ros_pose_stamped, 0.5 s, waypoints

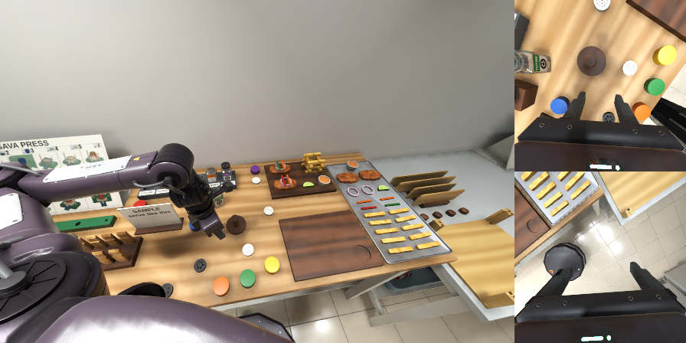R 362 -506 269, 0 0 -100, 0 -100 0, 110. L 336 240 106, 12 -10 -99, -61 -79 0, 54. Base. Head 20 44. Camera 131 28 620, 67 25 -70, 34 -94 0
right_pose: {position: {x: 0.3620, y: -0.5063, z: 0.2685}, orientation: {x: -1.000, y: 0.000, z: 0.001, w: 0.001}}
right_gripper: {position: 0.1100}
left_pose: {position: {x: 0.3363, y: 0.2396, z: 0.1056}, orientation: {x: 0.944, y: -0.322, z: 0.074, w: 0.028}}
left_gripper: {position: 0.0540}
base: {forward: 0.0000, left: 0.0000, turn_left: 0.000}
head: {pan: 0.352, tilt: 0.775}

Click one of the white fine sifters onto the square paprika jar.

right_pose: {position: {x: 0.3618, y: -0.5064, z: 0.2686}, orientation: {x: -1.000, y: 0.000, z: 0.001, w: 0.001}}
left_pose: {position: {x: 0.3380, y: 0.2084, z: 0.0949}, orientation: {x: 0.962, y: -0.268, z: 0.049, w: 0.018}}
